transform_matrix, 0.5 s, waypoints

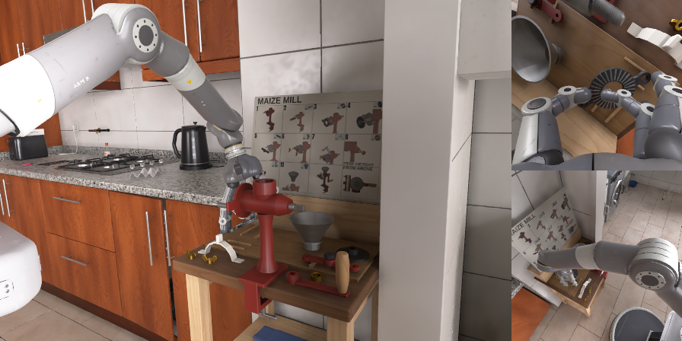R 739 24 88, 6 -34 -94, -60 74 -31, 15, tips 0 -21 159, 30 100 173, 0 17 162, -30 99 174. Base. Camera 10 -628 389, 73 66 -18, 66 -75 -4
matrix: -0.801 -0.595 0.064 0.739 -0.578 0.741 -0.343 0.024 0.156 -0.312 -0.937 0.088; gripper: 0.015; thumb: 0.000 -0.021 0.159; index: 0.030 0.100 0.173; middle: 0.000 0.017 0.162; ring: -0.030 0.099 0.174
base: 0.000 0.000 0.000

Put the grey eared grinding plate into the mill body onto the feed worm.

matrix: -0.952 -0.290 0.102 0.723 -0.301 0.815 -0.495 0.038 0.061 -0.502 -0.863 0.104; gripper: 0.001; thumb: 0.000 -0.002 0.147; index: 0.030 0.095 0.176; middle: 0.000 -0.015 0.138; ring: -0.030 0.096 0.175
